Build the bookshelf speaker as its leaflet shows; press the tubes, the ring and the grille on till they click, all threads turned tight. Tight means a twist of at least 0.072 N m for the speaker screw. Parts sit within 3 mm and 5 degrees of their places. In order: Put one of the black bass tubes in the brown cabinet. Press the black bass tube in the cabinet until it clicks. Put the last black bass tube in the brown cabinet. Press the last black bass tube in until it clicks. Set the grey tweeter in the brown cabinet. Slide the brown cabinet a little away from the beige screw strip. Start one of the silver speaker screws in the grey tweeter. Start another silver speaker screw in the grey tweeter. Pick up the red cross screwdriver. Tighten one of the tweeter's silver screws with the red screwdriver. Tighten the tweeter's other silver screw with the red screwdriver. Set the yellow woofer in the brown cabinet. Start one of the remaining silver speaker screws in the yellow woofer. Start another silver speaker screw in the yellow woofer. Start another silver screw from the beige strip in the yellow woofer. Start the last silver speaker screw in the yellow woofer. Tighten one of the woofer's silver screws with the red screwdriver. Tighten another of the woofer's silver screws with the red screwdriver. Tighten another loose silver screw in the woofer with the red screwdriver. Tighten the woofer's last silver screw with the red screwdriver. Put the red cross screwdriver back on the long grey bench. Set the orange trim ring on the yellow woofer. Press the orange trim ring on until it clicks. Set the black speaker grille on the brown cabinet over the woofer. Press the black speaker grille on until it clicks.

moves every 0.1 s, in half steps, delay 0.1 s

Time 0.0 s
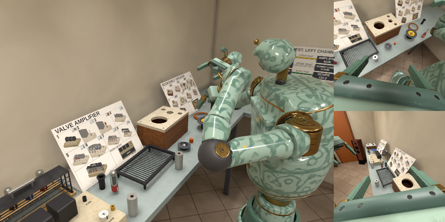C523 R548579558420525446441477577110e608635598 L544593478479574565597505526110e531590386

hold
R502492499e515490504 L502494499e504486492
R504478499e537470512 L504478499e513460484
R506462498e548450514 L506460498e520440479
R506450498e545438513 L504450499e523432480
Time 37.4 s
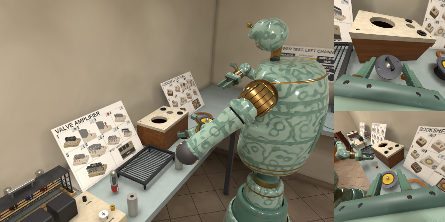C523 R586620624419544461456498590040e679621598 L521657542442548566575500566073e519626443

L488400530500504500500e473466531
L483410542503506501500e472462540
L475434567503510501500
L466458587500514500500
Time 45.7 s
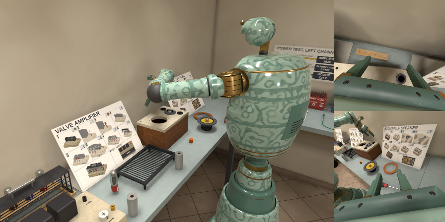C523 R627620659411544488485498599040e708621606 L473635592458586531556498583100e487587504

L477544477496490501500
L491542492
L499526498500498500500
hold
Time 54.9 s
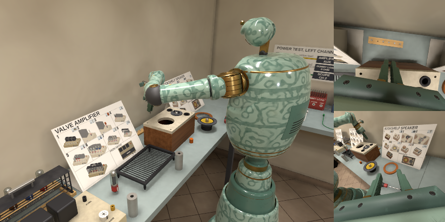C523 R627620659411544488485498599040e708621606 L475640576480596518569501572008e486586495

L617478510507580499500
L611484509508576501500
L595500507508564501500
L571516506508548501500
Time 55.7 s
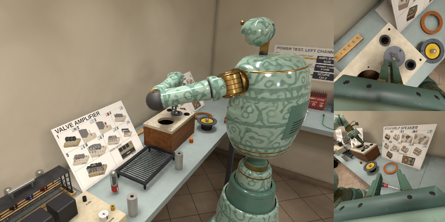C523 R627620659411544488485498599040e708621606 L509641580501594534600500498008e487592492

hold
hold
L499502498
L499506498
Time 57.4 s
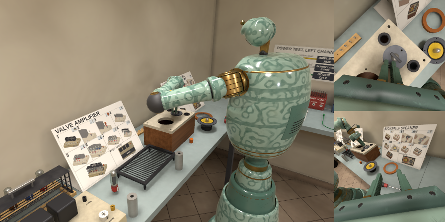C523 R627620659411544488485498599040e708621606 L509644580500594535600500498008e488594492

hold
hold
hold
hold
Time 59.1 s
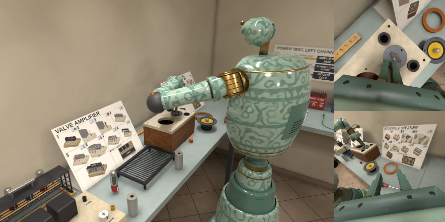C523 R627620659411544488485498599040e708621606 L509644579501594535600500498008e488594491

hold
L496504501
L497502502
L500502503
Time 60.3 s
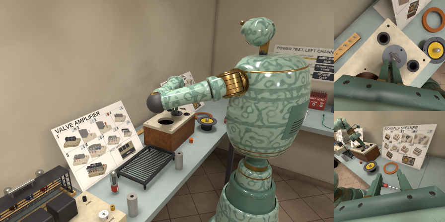C523 R627620659411544488485498599040e708621606 L510645580501594534600500498008e488594492

L500502500
L500502500
L500502500
L500502500
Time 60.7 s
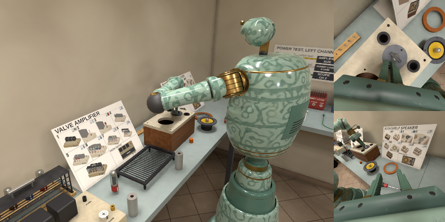C523 R627620659411544488485498599040e708621606 L510646580501594534600500498008e488594492

L502504499
hold
L503502500500500500504
hold
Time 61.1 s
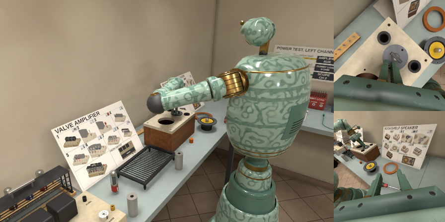C523 R627620659411544488485498599040e708621606 L510646580501594534600500498008e488595492

L502502499
L502502499
L500504500
hold
L500506500
L500504500
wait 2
L500502500
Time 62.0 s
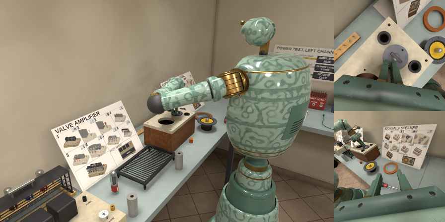C523 R627620659411544488485498599040e708621606 L510647580500594534600500498008e488595492

L500500500
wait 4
L500500500500500500510
L500500500500500500509
hold
hold
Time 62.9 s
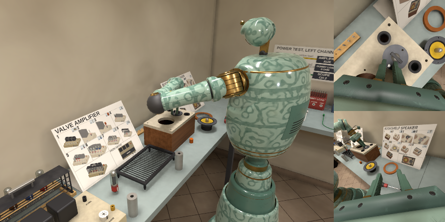C523 R627620659411544488485498599040e708621606 L510647580500594534600500498017e488595492

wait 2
L497476500500498500500
L493454501500494500500
L482454506497484500500
L464466513496472498500
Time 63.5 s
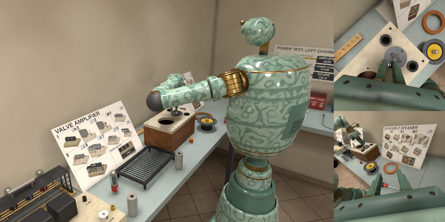C523 R627620659411544488485498599040e708621606 L508641580499594534600500502017e488592492

L439486522495454497500
L419502530492436496500
L410516535493428498500
L407524534497426502500
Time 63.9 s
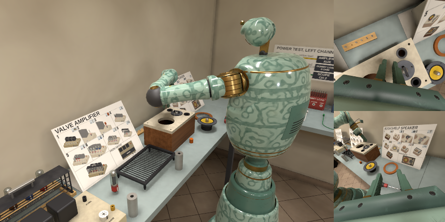C523 R627620659411544488485498599040e708621606 L494639585490596527592499539017e487589498

L412540531500430503500
L419552530501436504500
L427564527502442506500
L431572526505446506500
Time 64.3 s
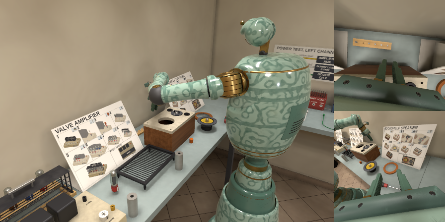C523 R627620659411544488485498599040e708621606 L476648592477596517562501579017e489591509

L442576523505454506500
L455576517505462506500
L472564509505478506500
L487548503502490503500
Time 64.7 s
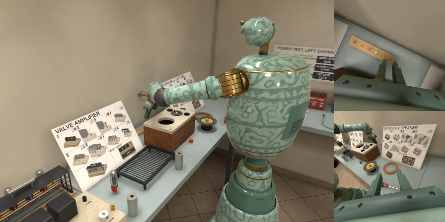C523 R627620659411544488485498599040e708621606 L465664597469594511534500594017e494598520

L496526501
L500510500501500502500
hold
hold
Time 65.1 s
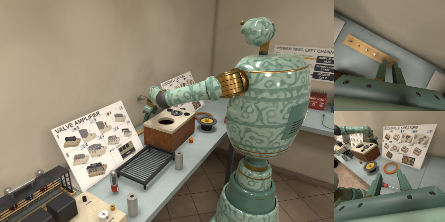C523 R627620659411544488485498599040e708621606 L463669597468594511531500595017e497601522

L499508506
L499516511
L500518510
L499514506
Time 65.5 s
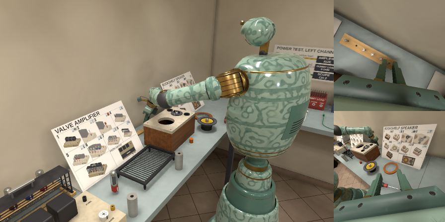C523 R627620659411544488485498599040e708621606 L463671598468594511531500595017e498602524

L500508500
hold
hold
hold
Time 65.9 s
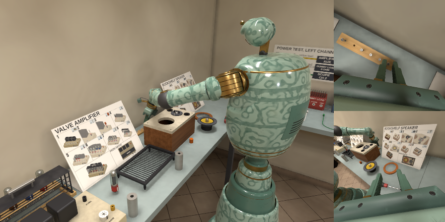C523 R627620659411544488485498599040e708621606 L463673599468594511532500595017e499603525

L500510500
L500522500
L500524500498500501500
L500520500
L501512502
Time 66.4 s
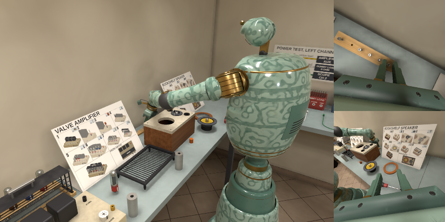C523 R627620659411544488485498599040e708621606 L463677599467594510531500595017e500605526

hold
hold
L502498499500500500490
hold
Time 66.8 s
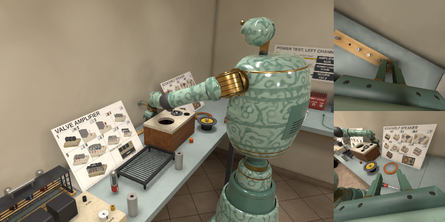C523 R627620659411544488485498599040e708621606 L463679599467594510531501595017e501606527

hold
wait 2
L499500498500500500497
hold
hold
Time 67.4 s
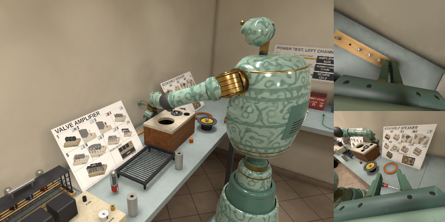C523 R627620659411544488485498599040e708621606 L463678599467594510531501595008e501605527

L502476499
L504448499500502500500
L512424499499508498500e474464477
L523414494498514497500e471458472
L541412494498526497500
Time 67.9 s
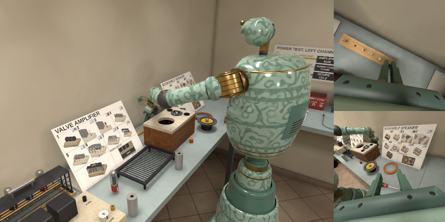C523 R627620659411544488485498599040e708621606 L464669599468594511534501594008e497601524

L555416493496538495500
L564422491496544495500
L573426489496548495500
L578432490496552495500
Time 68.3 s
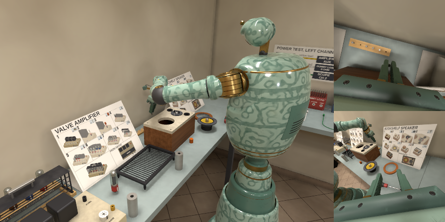C523 R627620659411544488485498599040e708621606 L475651597474595517557501582008e492594516

L584440490498556494500
L593452489499562496500
L597466488502566499500
L600476488504568499500
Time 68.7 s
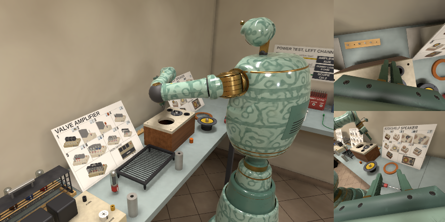C523 R627620659411544488485498599040e708621606 L493638595485596525585500553008e489589511

L597488488506566501500
L580504488506554501500
L558520493506538501500
L533534497504522499500
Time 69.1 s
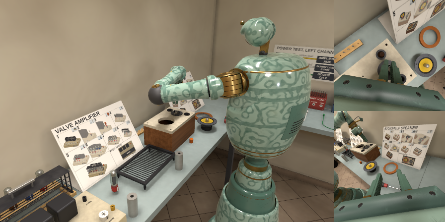C523 R627620659411544488485498599040e708621606 L513635593497594533600500509008e489591508

L517538499502510499500
L507524499
L502508499
hold
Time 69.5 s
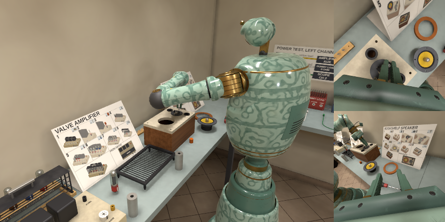C523 R627620659411544488485498599040e708621606 L517642592501594534600500499008e490596507

hold
hold
L500502497
L500506497
L500508497
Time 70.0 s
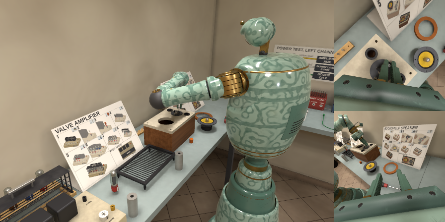C523 R627620659411544488485498599040e708621606 L517642592501594534600500499008e490596507

L500506500
L500504500
L500504500
hold
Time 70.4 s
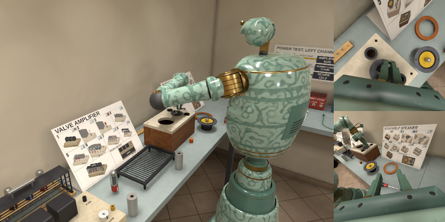C523 R627620659411544488485498599040e708621606 L517644592501594534600500499008e490597506

L500502500
L500502500
L500504500
L502506499
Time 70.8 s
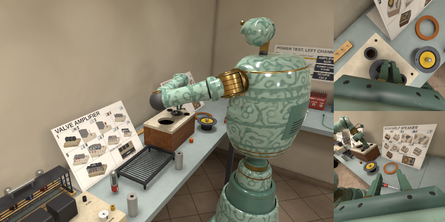C523 R627620659411544488485498599040e708621606 L517644592501594534600500499008e490597506

L502510499
hold
L500500500500500500500
hold
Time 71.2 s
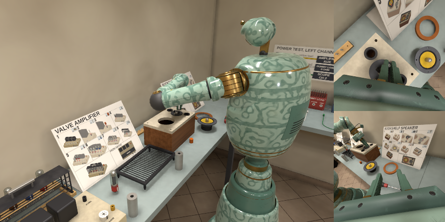C523 R627620659411544488485498599040e708621606 L517645592500594535600500499008e490597506

hold
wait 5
L502502499
hold
hold
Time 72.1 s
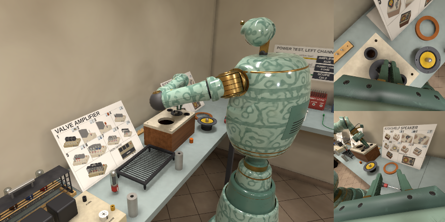C523 R627620659411544488485498599040e708621606 L517645592500594535600500499008e490597506

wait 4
L503504498
L500502497
hold
hold
L500502500
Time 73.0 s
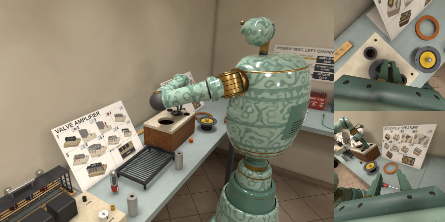C523 R627620659411544488485498599040e708621606 L517645592500594535600500499008e490598506

hold
L500502500
L500504500
hold
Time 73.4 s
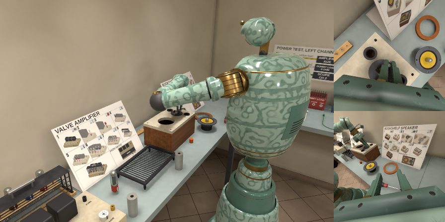C523 R627620659411544488485498599040e708621606 L517645592500594535600500499008e490598506

L502502499
L502502499
L502504499499502498500
hold
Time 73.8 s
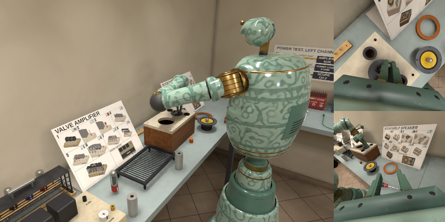C523 R627620659411544488485498599040e708621606 L517646592500594535600500499008e490598506

L502502499500500500500
L500502500
L500504500
L500506500
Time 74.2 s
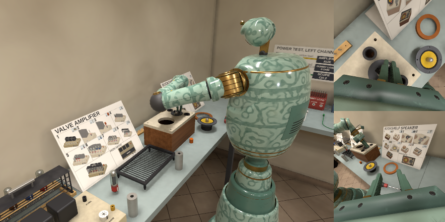C523 R627620659411544488485498599040e708621606 L517647592501594535600500498008e490598506

hold
hold
L500504497
hold
hold
L500500500
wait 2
